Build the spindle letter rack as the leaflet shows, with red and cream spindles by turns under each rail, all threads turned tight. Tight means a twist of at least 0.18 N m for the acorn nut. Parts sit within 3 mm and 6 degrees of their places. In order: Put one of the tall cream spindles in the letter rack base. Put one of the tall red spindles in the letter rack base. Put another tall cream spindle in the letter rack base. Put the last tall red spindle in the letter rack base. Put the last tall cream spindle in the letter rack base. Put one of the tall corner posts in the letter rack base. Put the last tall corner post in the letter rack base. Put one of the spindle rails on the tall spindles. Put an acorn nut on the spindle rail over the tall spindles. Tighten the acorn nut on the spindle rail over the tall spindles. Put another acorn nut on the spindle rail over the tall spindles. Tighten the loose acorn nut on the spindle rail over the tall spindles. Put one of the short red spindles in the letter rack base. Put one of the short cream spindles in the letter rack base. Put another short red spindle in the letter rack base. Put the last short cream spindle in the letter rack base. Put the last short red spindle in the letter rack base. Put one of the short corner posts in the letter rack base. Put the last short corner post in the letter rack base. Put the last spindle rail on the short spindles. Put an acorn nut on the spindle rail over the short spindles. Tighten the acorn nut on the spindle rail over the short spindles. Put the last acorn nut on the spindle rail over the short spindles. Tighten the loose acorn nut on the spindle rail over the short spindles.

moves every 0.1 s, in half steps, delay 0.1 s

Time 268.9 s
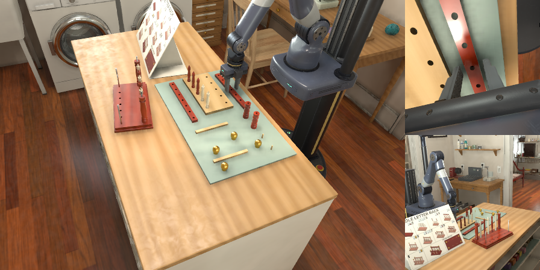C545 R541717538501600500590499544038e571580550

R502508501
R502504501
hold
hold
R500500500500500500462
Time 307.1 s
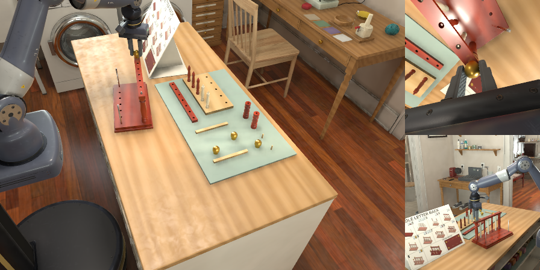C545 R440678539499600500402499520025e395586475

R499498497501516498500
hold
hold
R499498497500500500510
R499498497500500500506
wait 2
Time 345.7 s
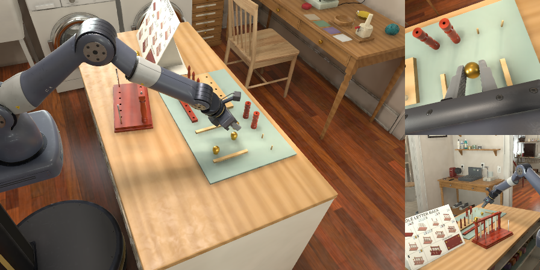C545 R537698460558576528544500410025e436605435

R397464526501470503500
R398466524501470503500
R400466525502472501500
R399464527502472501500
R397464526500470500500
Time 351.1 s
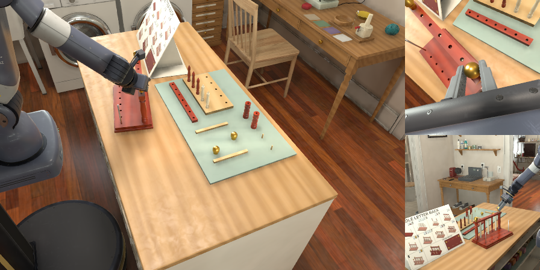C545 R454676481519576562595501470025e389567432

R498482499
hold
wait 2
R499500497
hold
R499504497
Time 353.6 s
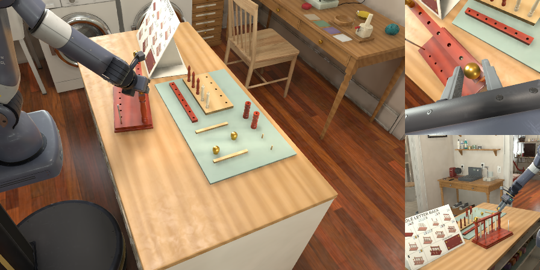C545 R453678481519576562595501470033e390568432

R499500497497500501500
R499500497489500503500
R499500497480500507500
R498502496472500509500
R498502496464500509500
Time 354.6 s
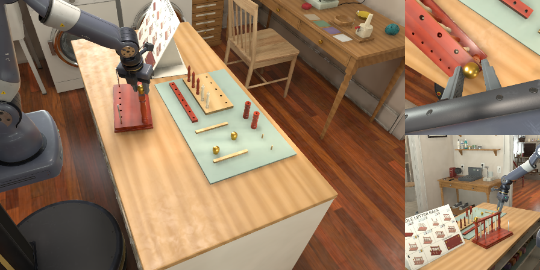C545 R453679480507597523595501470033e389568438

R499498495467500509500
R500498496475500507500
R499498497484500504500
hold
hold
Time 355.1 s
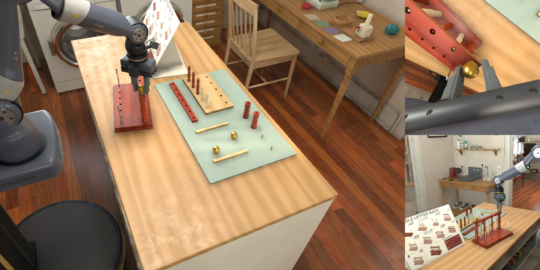C545 R453678479500600500595500470033e393571444

hold
hold
R499500497
hold
hold
R497500501
R496500502500500500467
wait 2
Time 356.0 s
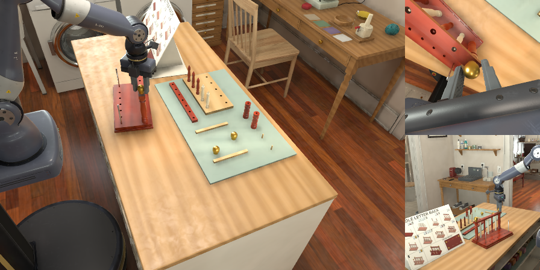C545 R452679480500600500595500470028e393571444

hold
R500500500500506500500
R500500500500538500500
R500500500500574500500
R500500500501596498500
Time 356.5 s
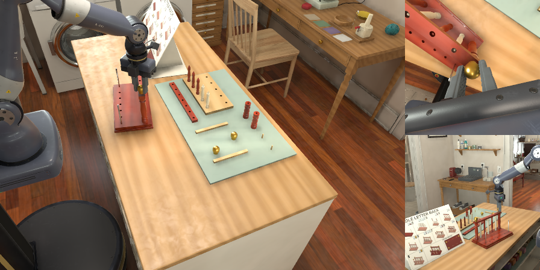C545 R452679480500600500587500451025e393571444

R500500500501604498500
R501500498501608498500
R501500498501608498500
R501500498499608497500
R501500498498608499500
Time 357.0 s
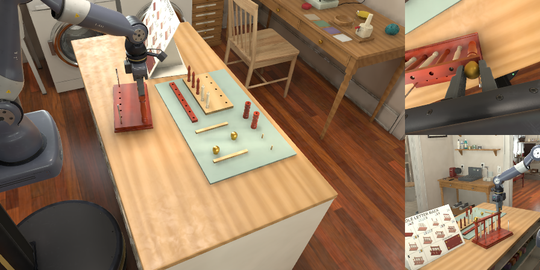C545 R452679480500600500506500400025e393571444

R501500498500608500500
R501500498501608498500
R499500497499608497500
R499500497498610499500
R499500497500608500500
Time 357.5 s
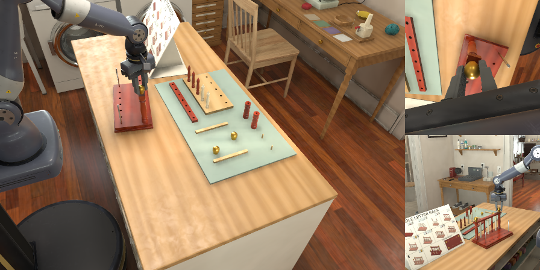C545 R452679480500600500423500436025e393571444

R499500497501608498500
R499500497499608497500
R499500497499606497500
R499500497501600498500
R499500497501588498500
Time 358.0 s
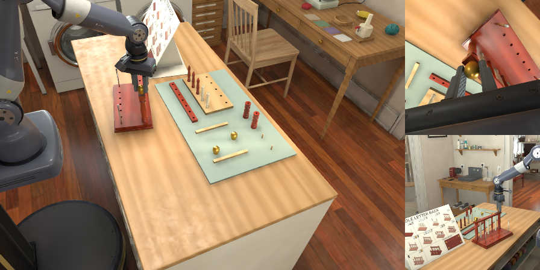C545 R452679480500600500409500542025e393571444

R499500497500552500500
R499500497500518500500
hold
hold
R498500496498500499510
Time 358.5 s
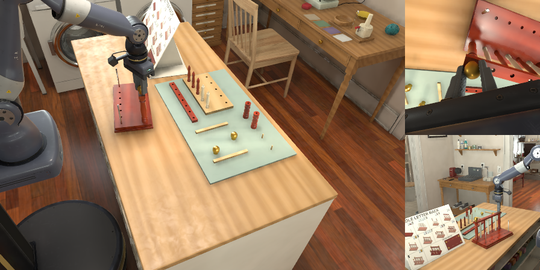C545 R453679480500600500428500569025e393571444

R498500496498500499506
hold
hold
R500498500500492500500
R500498500502458501500
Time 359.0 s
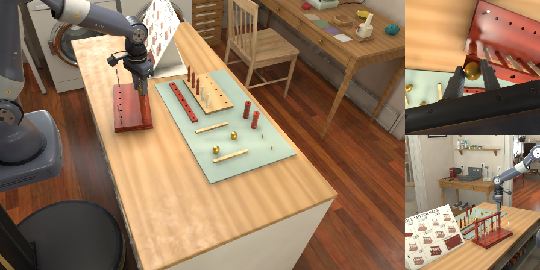C545 R452679480500600500427500569031e393571444

R501498498502420501500
R499498497500402500500
R498500499500394500500
R498500499499390502500
R499500497499392502500
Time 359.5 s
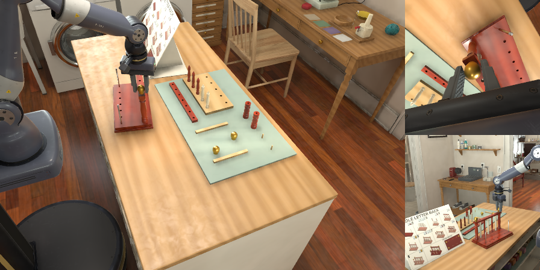C545 R452679480500600500400500494031e393571444

R501498498500392500500
R501498498502390501500
R498498499501392503500
R498500499499390502500
R498500499500392500500
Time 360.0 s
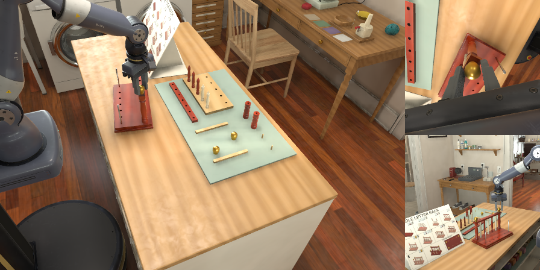C545 R452679480500600500454500411031e393571444

R499500497500392500500
R499498497500392500500
R500498500499390502500
R500498500499392502500
R499500497502392501500
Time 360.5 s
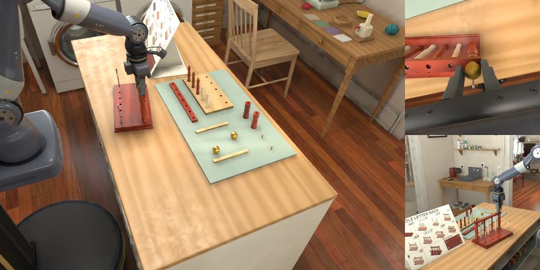C545 R452679480500600500554500416031e393571445

R499500497502394501500
R498498499500392500500
R498498499499392502500
R499500497499390502500
R501500498500390500500
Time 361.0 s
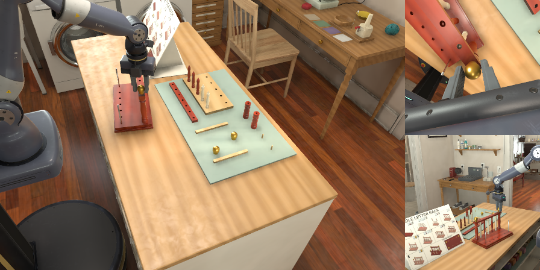C545 R452679480499600500600501503031e393571444

R500498500500392500500
R498498499500394500500
R499500497500392500500
R499500497500392500500
R501498498499392502500
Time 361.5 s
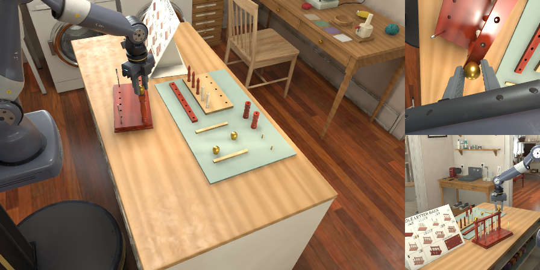C545 R453679480500600500548500588031e393571445

R500498500499398502500
R498500499502408501500
R499500497502444501500
R499498497
R498498499500498500500
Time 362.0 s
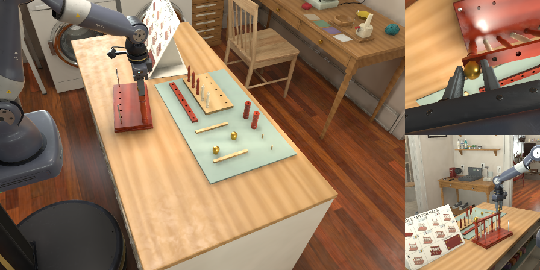C545 R453679480500600500475500597031e393571445

R498498499500500500469
hold
hold
hold
R500500500500508500500
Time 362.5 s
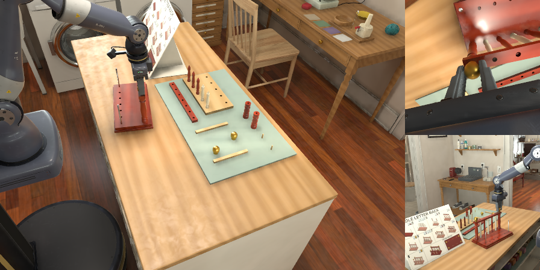C545 R453679480500600500475500597025e393571445

R500500500501542498500
R500500500501578498500
R500500500500598500500
R500500500500606500500
R500500500501608498500
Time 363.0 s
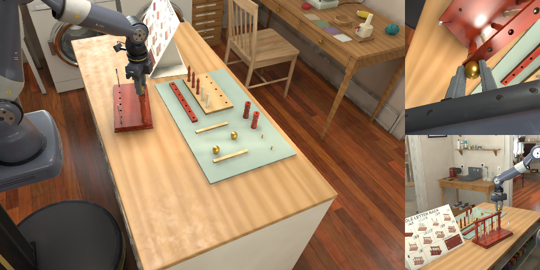C545 R453679480499600500535500594025e393571445

R500500500499608497500
R500500500499608497500
R500500500501608498500
R500500500501608498500
R500500500501608498500
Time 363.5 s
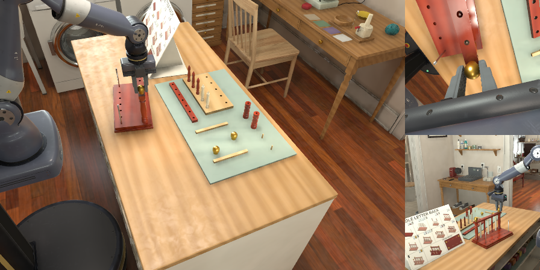C545 R452679480500600500598500518025e393571445

R500500500501610498500
R500500500501608498500
R500500500501608498500
R500500500499608497500
R500500500499610497500
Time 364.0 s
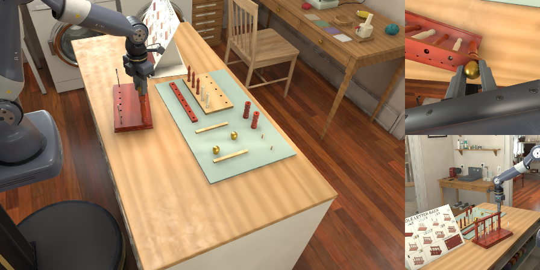C545 R452679480499600500565501424025e393571445

R500500500499606497500
R500500500501608498500
R500500500501608498500
R500500500499610497500
R501500498499610497500
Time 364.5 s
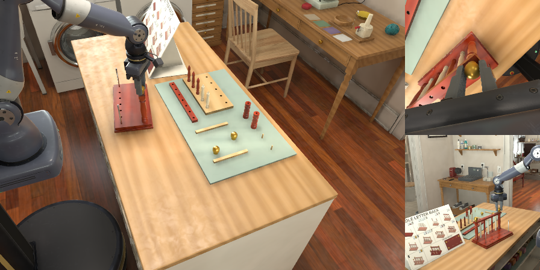C545 R452679480500600500468500405025e393571445

R501500498501606498500
R501500498501608498500
R501500498501608498500
R501500498501608498500
R501500498499608497500
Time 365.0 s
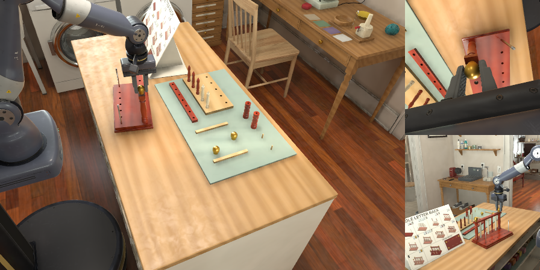C545 R452679480499600500402499480025e393571445

R501500498499608497500
R500500500499602497500
R500500500499592497500
R500500500501556498500
R501500498501518498500
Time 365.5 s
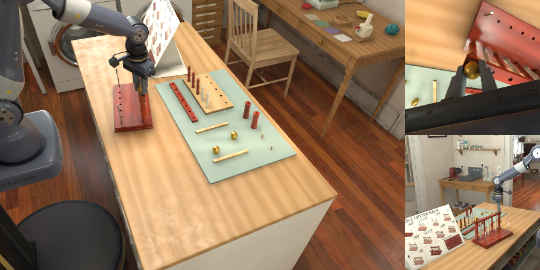C545 R452679480499600500426500567025e393571445

hold
hold
R500500500500500500510
R500500500500500500506
hold
R499498497
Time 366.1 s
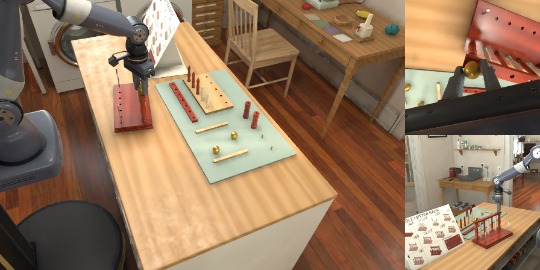C545 R453679480499600500427499568035e393571445

R499498497500478500500
R499498497500438500500
R498498499500410500500
R498500499500396500500
R499500497500392500500
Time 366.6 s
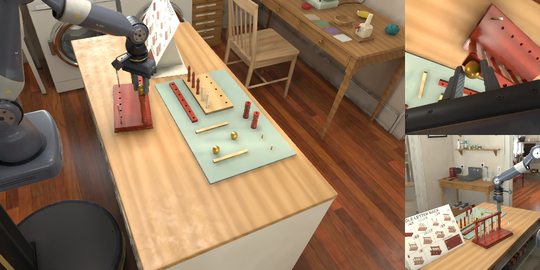C545 R453679480500600500406500534031e393571445

R499500497500394500500
R499498497501392503500
R498498499501392503500
R500500500500392500500
R498500499500392500500
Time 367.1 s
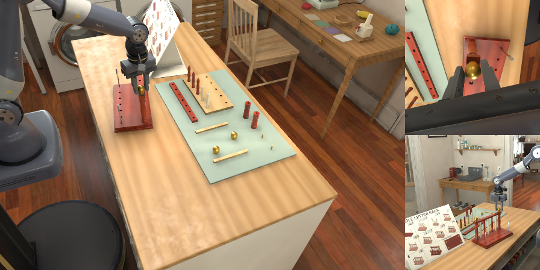C545 R453679480500600500423500436031e393571445

R499498497499392502500
R499498497499392502500
R501500498502390501500
R499500497502392501500
R499498497500392500500
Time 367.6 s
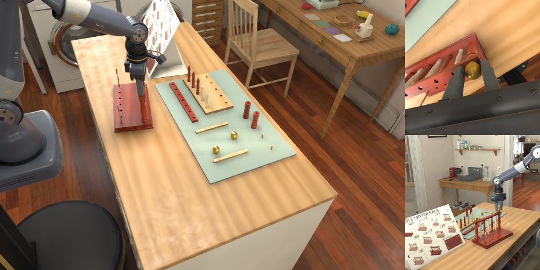C545 R453679480500600500525500403031e393571445

R498498499500390500500
R498500499499392502500
R498500499499390502500
R500498500500392500500
R500498500500390500500
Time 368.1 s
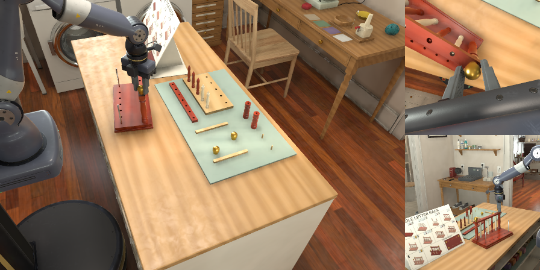C545 R452679480500600500593500462031e393571445

R499500497500394500500
R499500497500392500500
R499498497499392502500
R498498499499392502500
R498500499502392501500
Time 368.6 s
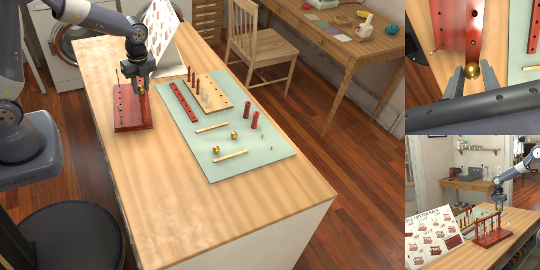C545 R453679480500600500579500561031e393571445

R499500497502392501500
R501498498500394500500
R500498500500398500500
R498498499500424500500
R499500497500466500500
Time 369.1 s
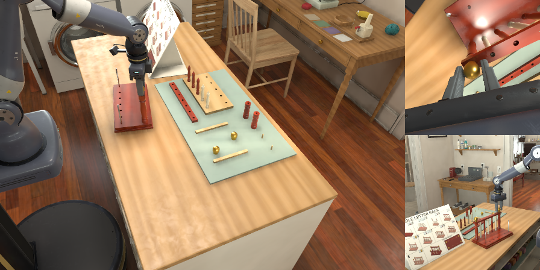C545 R453679480500600500490500600031e393571445

R499500497500492500500
hold
R498498499500500500469
hold
hold
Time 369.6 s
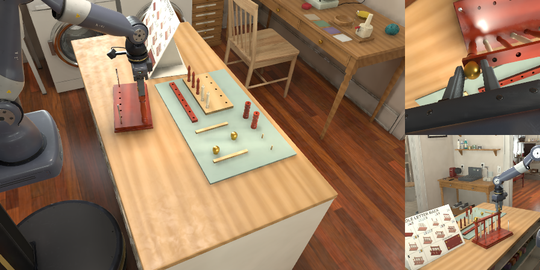C545 R453679480500600500475500597025e393571445

hold
R500498500500524500500
R500498500500562500500
R500498500501590498500
R500498500501604498500
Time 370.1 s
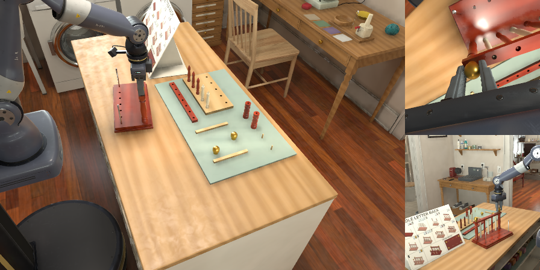C545 R453679480500600500496500600025e393571445

R500498500501608498500
R500498500501610498500
R500498500501612498500
R500498500501608498500
R500498500501610498500
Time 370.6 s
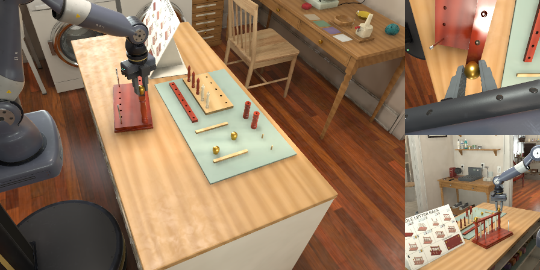C545 R452679480499600500582501557025e393571445

R500498500501612498500
R500498500499610497500
R500498500499610497500
R500500500501608498500
R502500501501608498500
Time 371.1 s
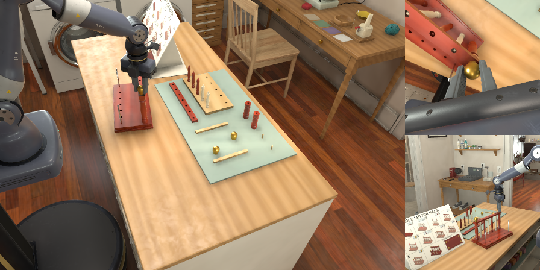C545 R452679480499600500585500447025e393571445

R502500501499606497500
R502500501499606497500
R502498501499610497500
R502498501501608498500
R500498500501608498500
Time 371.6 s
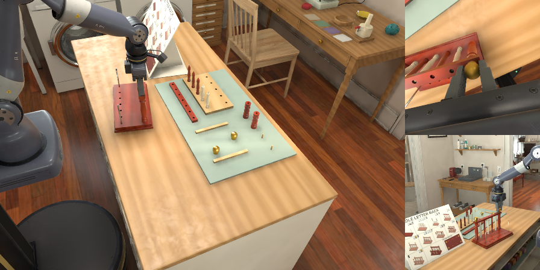C545 R452679480499600500498500400025e393571445

R500498500499608497500
R500498500499610497500
R500498500501610498500
R500498500501610498500
R500498500501608498500
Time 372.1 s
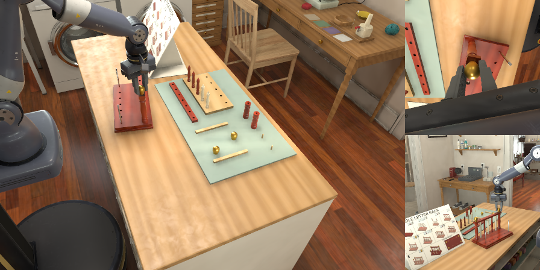C545 R452679480500600500418499442025e393571445

R500498500501608498500
R500498500499610497500
R500498500499604497500
R500498500499600497500
R500498500501574498500
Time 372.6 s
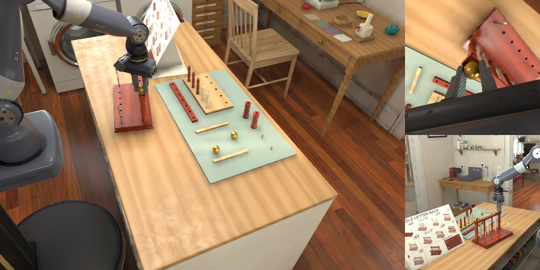C545 R452679480499600500409499540025e393571445

R500498500501534498500
hold
hold
R500498500501498498510
R500498500501498498506
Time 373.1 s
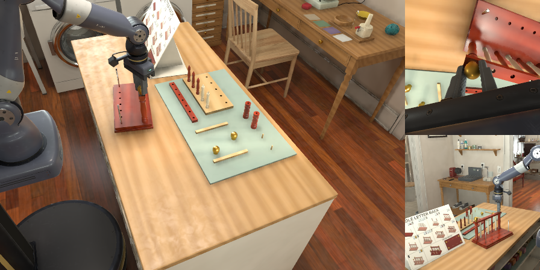C545 R453679480499600500428499569025e393571445

hold
R499500497
R499500497500494500500
R499500497500458500500
R498500499500420500500
